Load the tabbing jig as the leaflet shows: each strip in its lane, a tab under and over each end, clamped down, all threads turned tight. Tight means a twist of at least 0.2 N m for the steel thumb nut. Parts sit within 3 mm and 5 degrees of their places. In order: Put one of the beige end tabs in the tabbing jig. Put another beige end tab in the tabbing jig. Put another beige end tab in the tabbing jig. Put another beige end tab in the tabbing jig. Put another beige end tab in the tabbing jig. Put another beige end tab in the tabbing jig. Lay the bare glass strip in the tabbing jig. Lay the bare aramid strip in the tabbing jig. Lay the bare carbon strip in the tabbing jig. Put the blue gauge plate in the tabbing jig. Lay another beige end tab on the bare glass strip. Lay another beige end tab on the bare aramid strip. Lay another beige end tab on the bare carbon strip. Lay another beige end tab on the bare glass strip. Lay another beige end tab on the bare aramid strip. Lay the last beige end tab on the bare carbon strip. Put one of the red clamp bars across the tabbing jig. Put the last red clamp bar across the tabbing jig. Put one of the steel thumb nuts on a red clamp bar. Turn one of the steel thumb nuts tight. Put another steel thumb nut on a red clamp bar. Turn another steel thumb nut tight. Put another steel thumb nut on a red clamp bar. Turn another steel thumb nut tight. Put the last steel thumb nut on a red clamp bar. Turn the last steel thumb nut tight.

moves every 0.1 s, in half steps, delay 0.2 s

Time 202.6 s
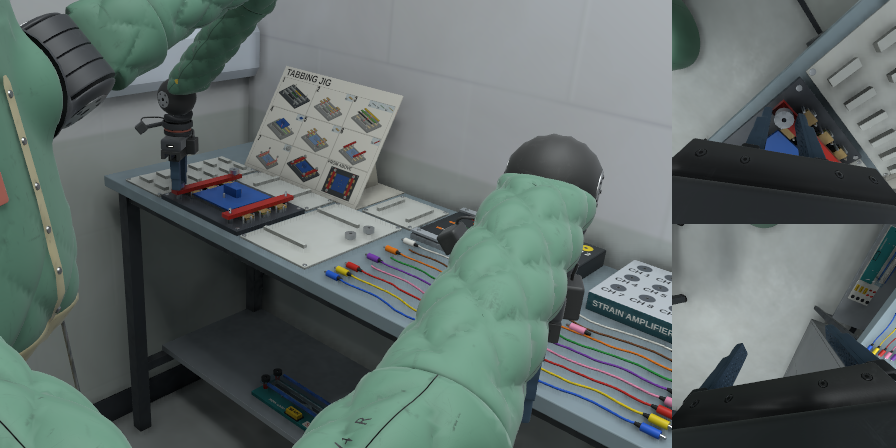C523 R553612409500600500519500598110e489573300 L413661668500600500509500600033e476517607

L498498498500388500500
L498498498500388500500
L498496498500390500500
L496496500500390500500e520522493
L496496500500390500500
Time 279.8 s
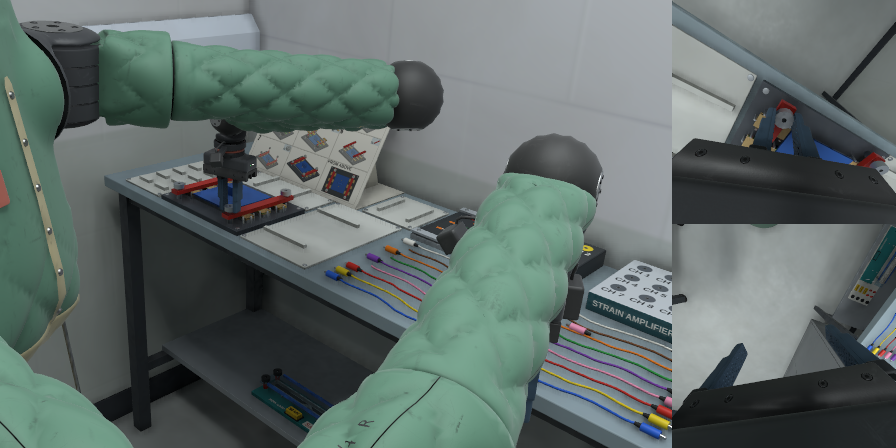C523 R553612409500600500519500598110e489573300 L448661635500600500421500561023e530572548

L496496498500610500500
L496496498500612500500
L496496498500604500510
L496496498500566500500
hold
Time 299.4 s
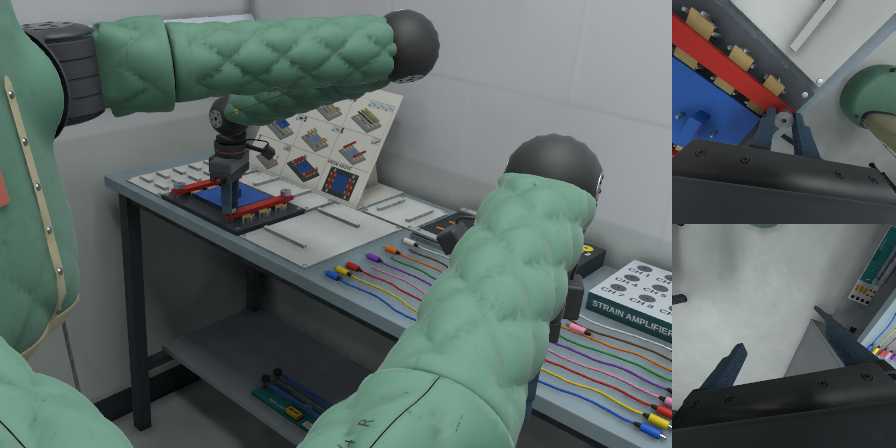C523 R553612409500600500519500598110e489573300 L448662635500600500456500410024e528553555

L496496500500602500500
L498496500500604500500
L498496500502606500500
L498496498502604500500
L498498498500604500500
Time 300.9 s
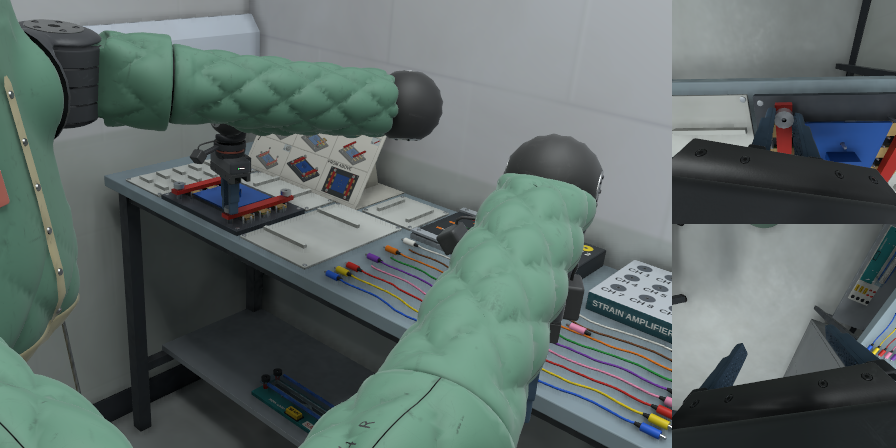C523 R552612409500600500519500598110e489573300 L448662635500600500447500585025e530574548

L498496498500528500500
hold
hold
L498496498500534500500
L498496498500566498500
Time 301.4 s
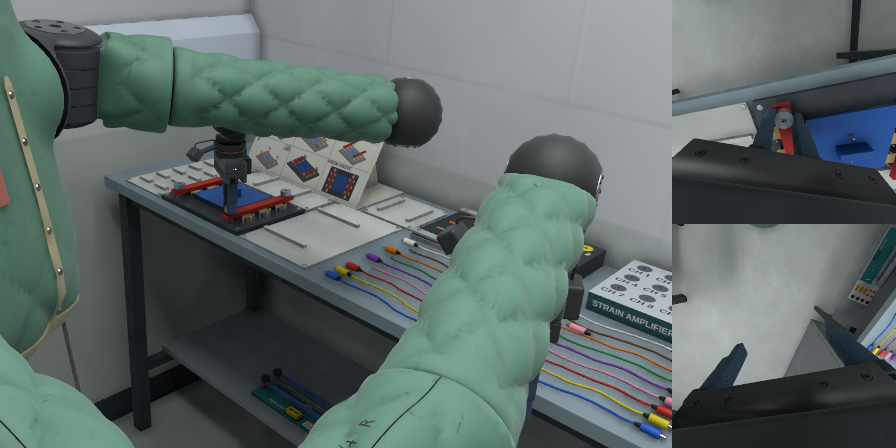C523 R553612409500600500519500598110e489573300 L448662635500600500463500593023e530576547

L498498498500578498500
L498498498500578500500
L498498498502578500500
L496498498500572500510e499534480
L496498498500544500509
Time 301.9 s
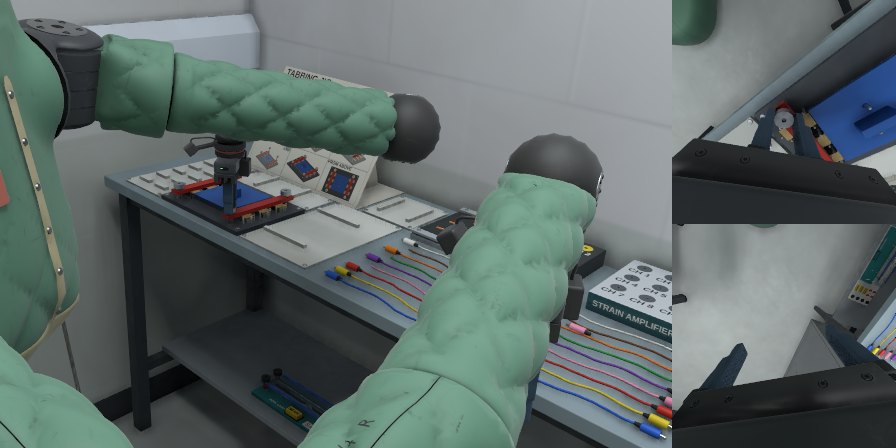C523 R553612409500600500519500598110e489573300 L448662635500600500523500597025e529586543

hold
hold
L498492500
L498468500
L498442498500500500540
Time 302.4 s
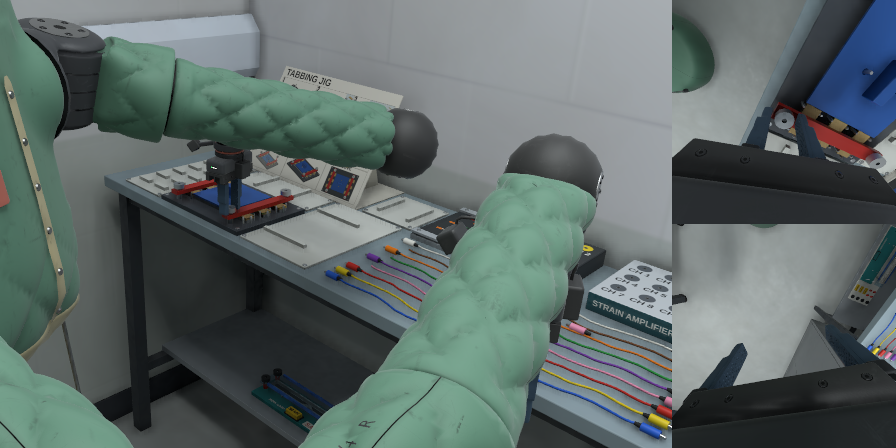C523 R553612409500600500519500598110e489573300 L448662635500600500548500588034e529588543

L498416500500500500540
L496400504500500500540
L496394512500500498540
L495400524500500498540
L494426546500500500537
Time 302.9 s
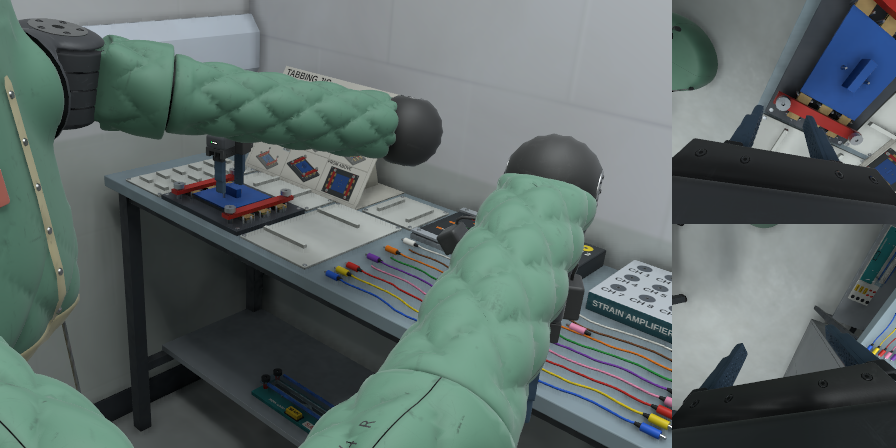C523 R553612409500600500519500598110e489573300 L448643636500600500548500588074e530579544

L490458564
L492480562
L493492544
L495496520
hold
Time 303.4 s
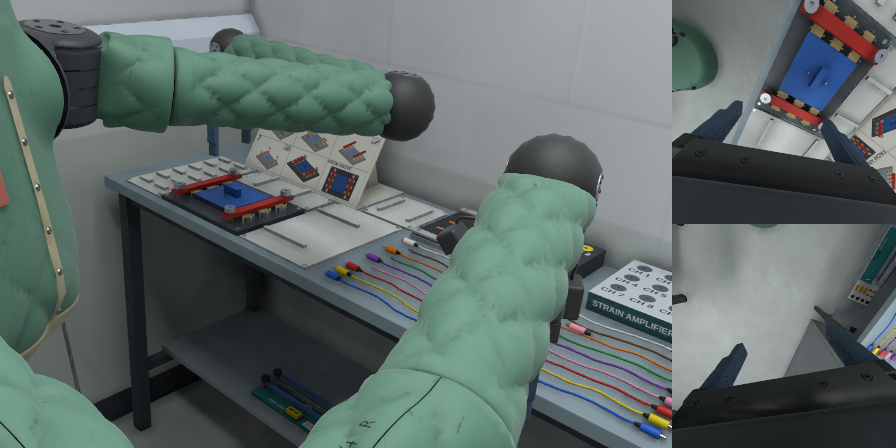C523 R553612409500600500519500598110e489573300 L447629649500600500548500588110e527575556

hold
hold
L498498500
hold
hold
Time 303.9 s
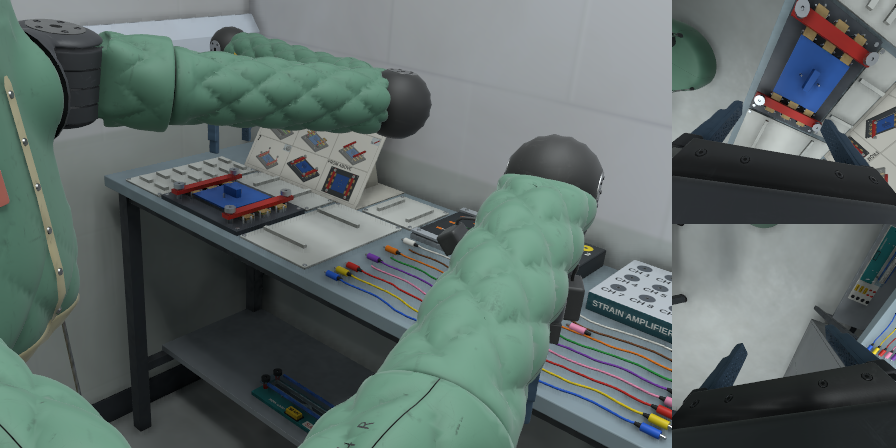C523 R553612409500600500519500598110e489573300 L447629651500600500548500588110e526575556

hold
hold
hold
hold
hold
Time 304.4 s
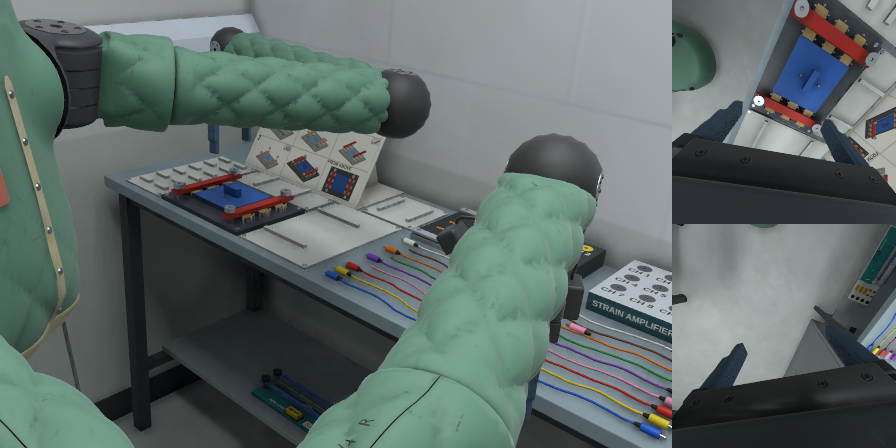C523 R553612409500600500519500598110e489573300 L447629651500600500548500588110e526575556

hold
hold
hold
hold
hold
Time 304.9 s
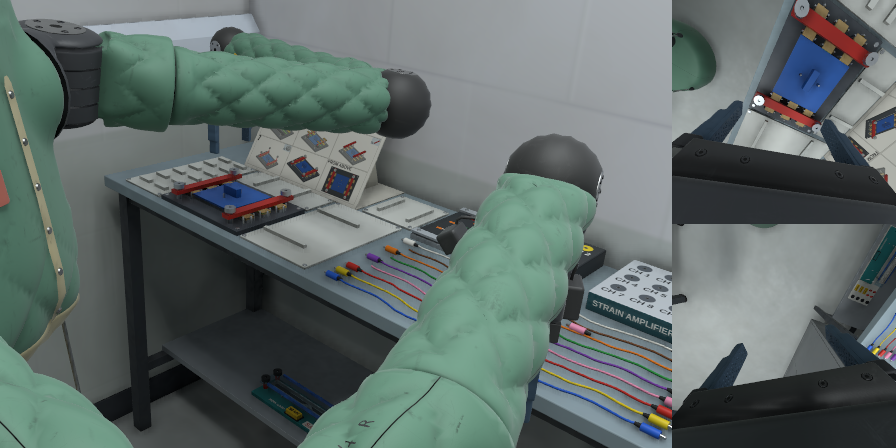C523 R553612409500600500519500598110e489573300 L447629651500600500548500588110e526575556

done
